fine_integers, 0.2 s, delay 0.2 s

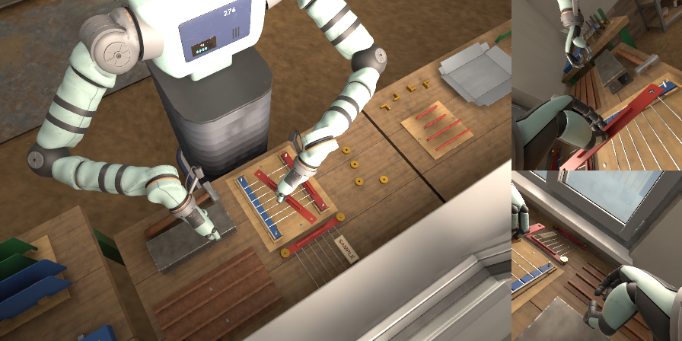R 440 -228 129, 0 25 -97, 100 2 0, 4, tips 15 27 90, 15 52 92, 6 36 62. L 452 -13 107, 0 0 -100, -29 96 0, 1, tips 12 -32 104, 19 -45 105, 5 -45 105. Base. Camera 709 -263 1001, -37 22 -90, 52 85 0
44022,-22836,12860,-20724,-21053,-2599,406,1452,2744,9041,1480,5183,9196,563,3637,6182,45191,-1266,10687,-4555,31054,1,67,1228,-3169,10408,1910,-4454,10498,507,-4538,10459,0,0,0

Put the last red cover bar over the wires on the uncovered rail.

44019,-22881,12849,-20748,-21031,-2585,400,1467,2698,9036,1469,5174,9186,562,3644,6200,42061,-7247,9471,-465,31440,-75,0,1598,-5064,9609,1709,-3398,10014,459,-3797,10070,1,4,2
